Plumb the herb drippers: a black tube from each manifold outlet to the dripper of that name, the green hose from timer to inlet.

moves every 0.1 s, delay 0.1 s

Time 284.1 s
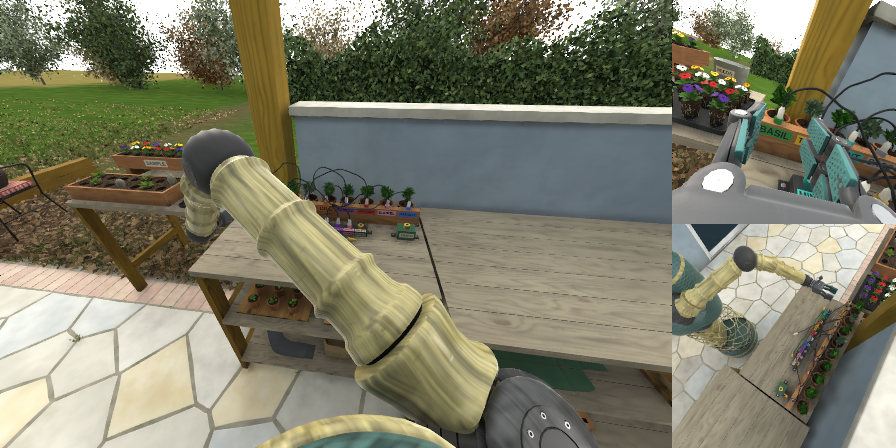C535 R391617461515509598599495486056e449533346 E464535

R524499466482500495500
R535504476481499495500
R541506482481499496500
R543506484481498497500
R543506484481497497500
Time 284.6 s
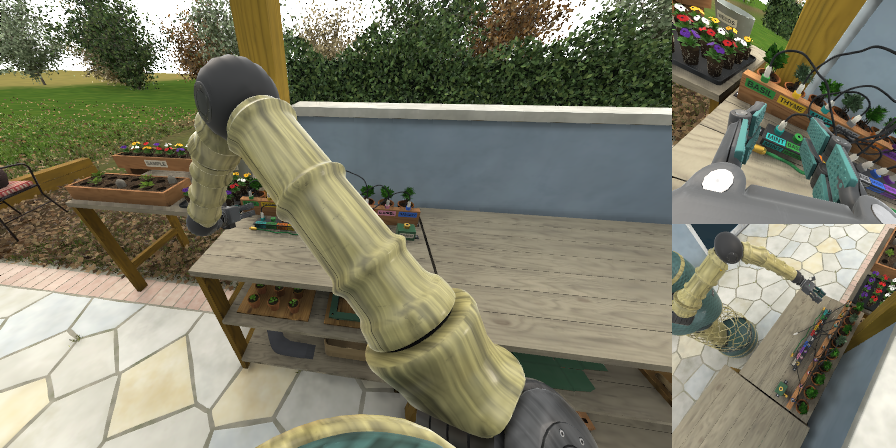C535 R408618446515540590598481492056e464509345 E464535

R544506486481496497500e548471512
R542507486482494497500
R540506485482493498500
R539506485482492498500
R539506486483491498500
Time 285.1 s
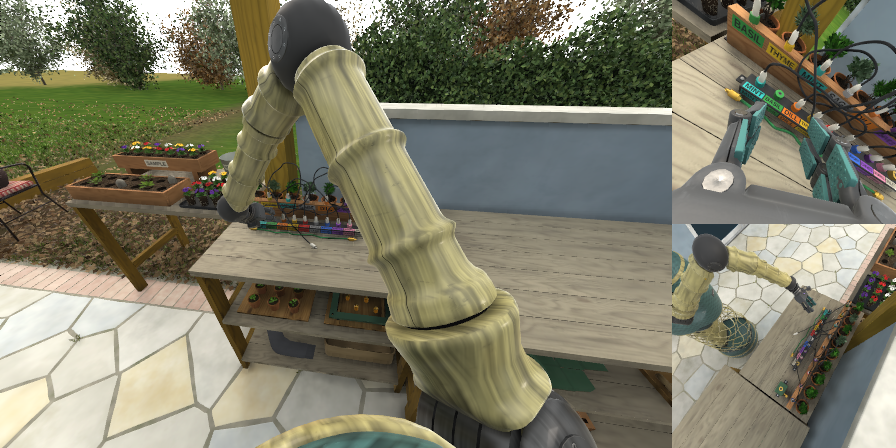C535 R433622437508570571596477512056e497492353 E464535

R537506487483491498500
R535505487484490498500
R535505487485489498500
R535504488485488498500
R533505489485488497500
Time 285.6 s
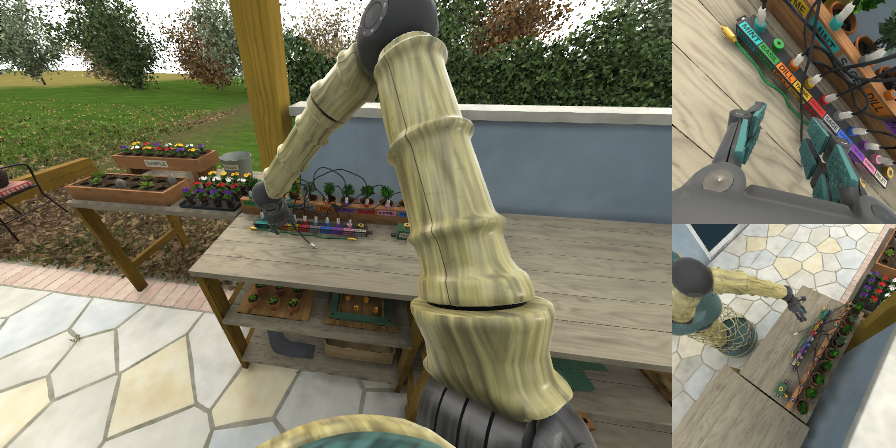C535 R451625430499586551591479535056e522490359 E464535

R531505492486488497500
R529506496486487497500
R527507502486487497500
R523508508486487497500
R518508512487487496500
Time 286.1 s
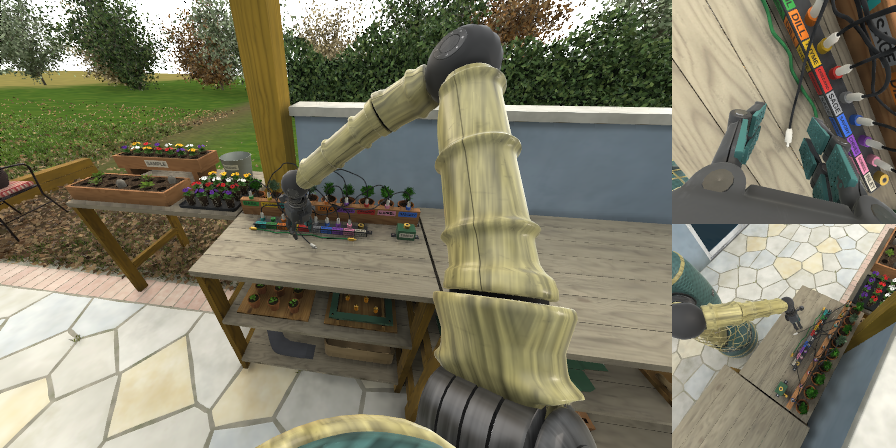C535 R467628429495596526579488561056e553499368 E464535

R514507514488487496500
R512506514488486496500
R512506516489487496500
R513508520492490496500
R510506517495493497500
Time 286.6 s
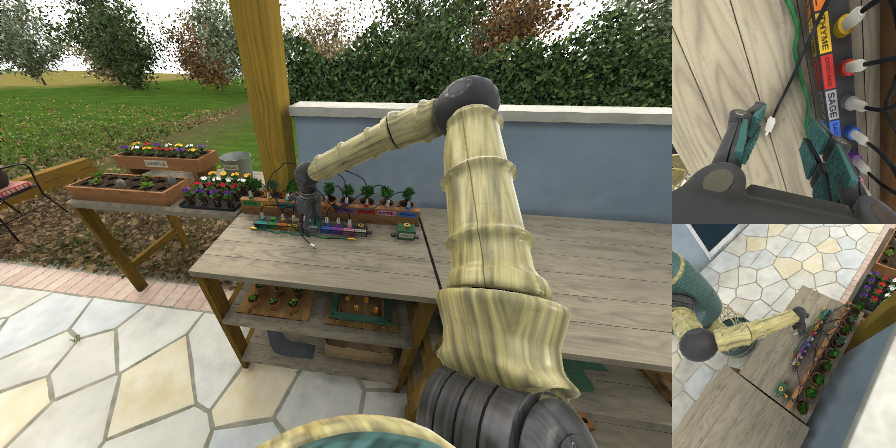C535 R476632438499600502559499581056e565518379 E464535

R504502507
hold
hold
hold
hold
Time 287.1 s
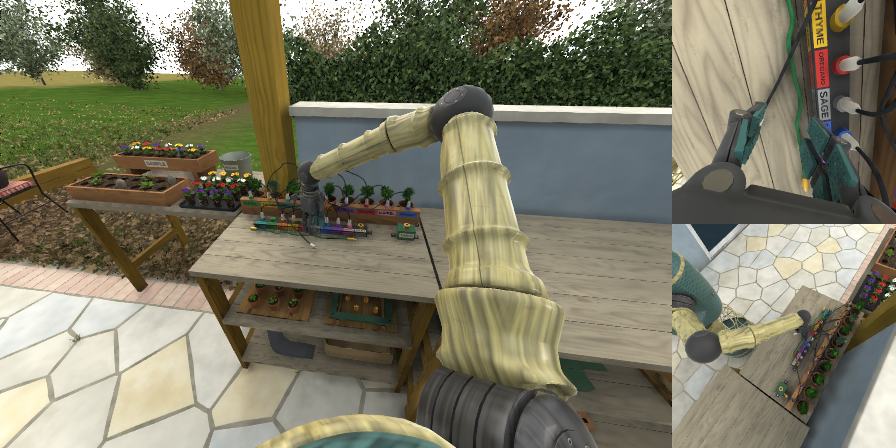C535 R477633440500600500557500582056e565520380 E464535

hold
R499499501
hold
hold
hold
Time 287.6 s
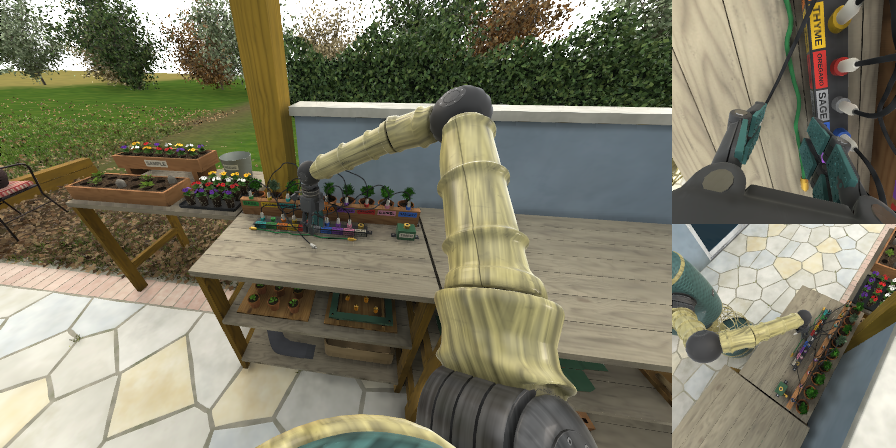C535 R477633441500600500557500582056e564520380 E464535

hold
R495503491500504500500
R490507484500508500500
R489508481500510500500
R490507482500509500500
R494504489500505500500
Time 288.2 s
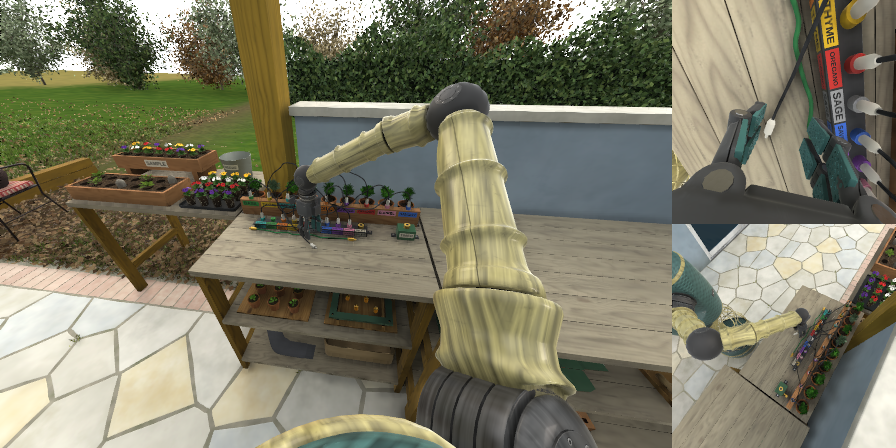C535 R474636435500600500565500576056e562518379 E464535

hold
hold
R500500500
R500502499500501500467
R501515498500502500500
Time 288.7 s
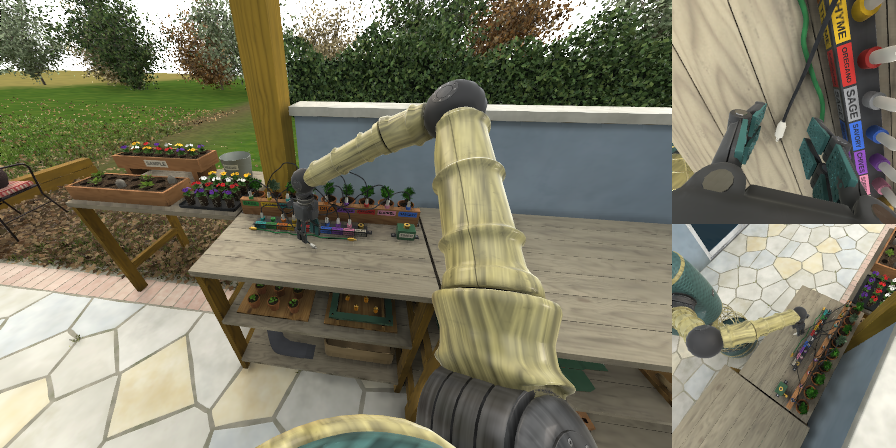C535 R472637432500600500568500573056e560518379 E464535

R503528497500502500500
R502526498
R500516499
R500506499
hold
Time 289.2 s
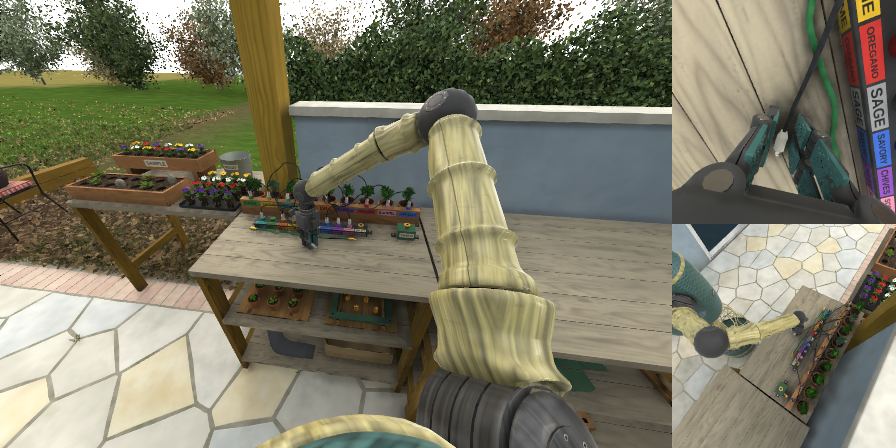C535 R473647432500600500570500571023e558522382 E464535

hold
R500502500500500500477
hold
hold
hold
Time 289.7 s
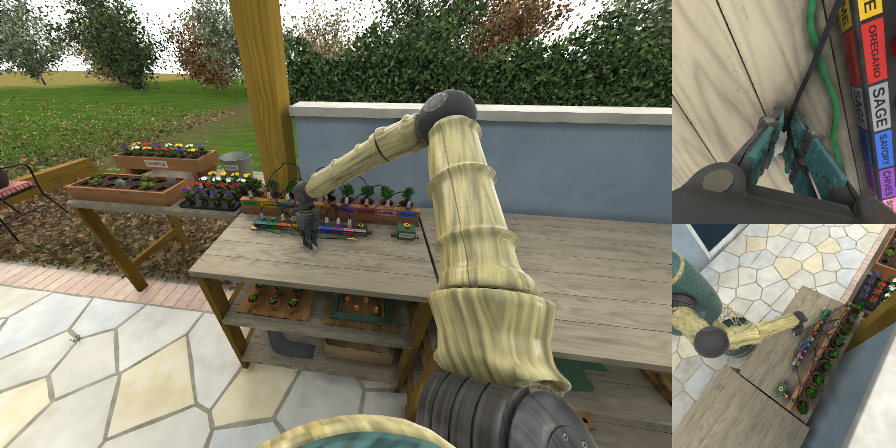C535 R473648432500600500570500571013e558522382 E464535

R500501500
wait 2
R499487501504502501500e501487493
R497474501508504503500e504476487
R493470501512505504500e501471484
R490476503515507505500e492469483
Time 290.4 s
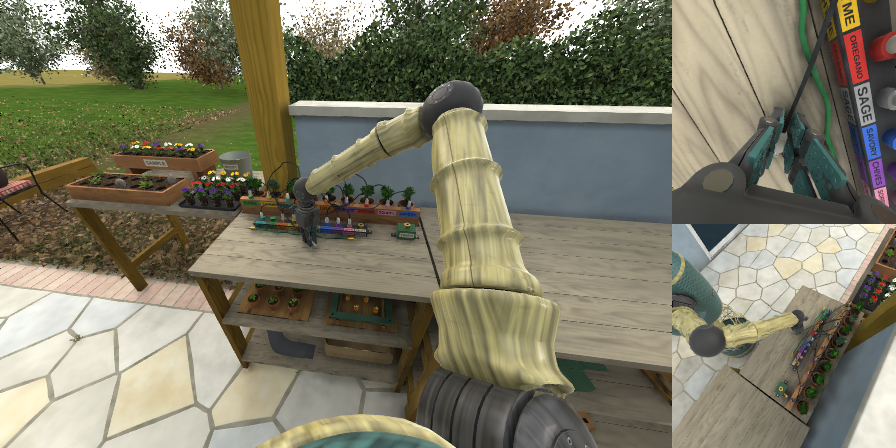C535 R472642432498600506572497569012e559517378 E464535

R485483505516508505500
R481487506516508505500
R478490507516508505500
R476492507517508505500
R476493508517507506500
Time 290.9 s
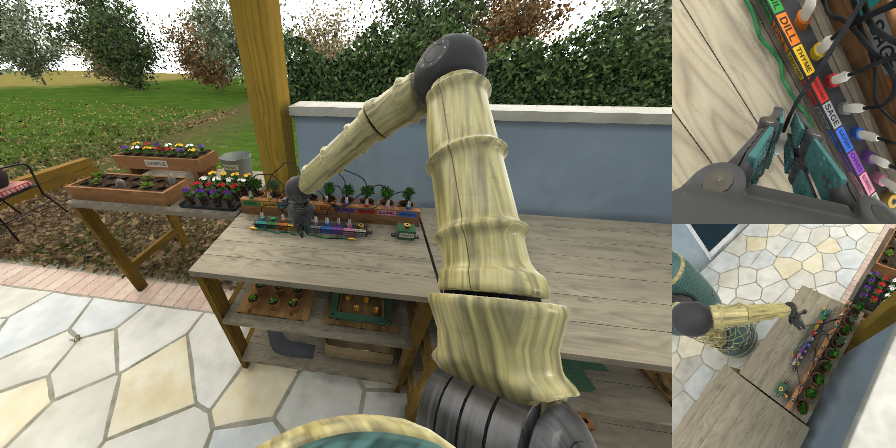C535 R464633435492593535582486555012e546500370 E464535

R476493507517507506500
R477493507517508505500e462495492
R476494508517508505500e477506502
R476494509517508506500e483512507
R475493508517507506500
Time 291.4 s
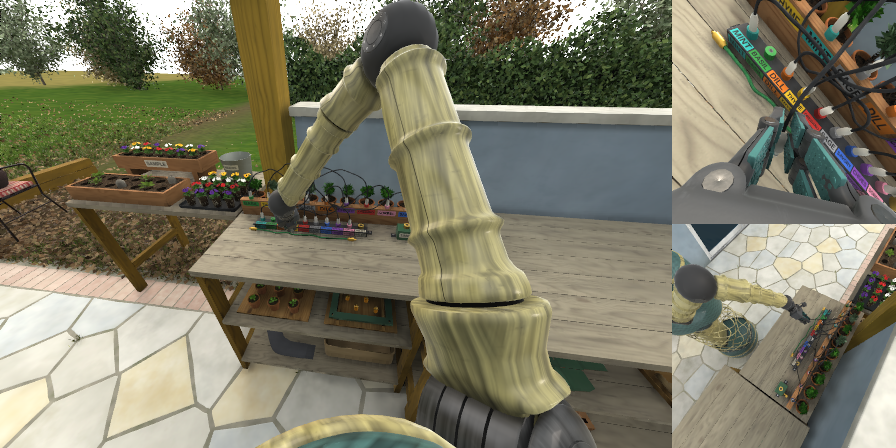C535 R450629440491574567592480535012e521495364 E464535

R475492507517507506500
R477493507517508506500
R478493508517508506500
R477494508517508506500
R477494508517508506500e462518500
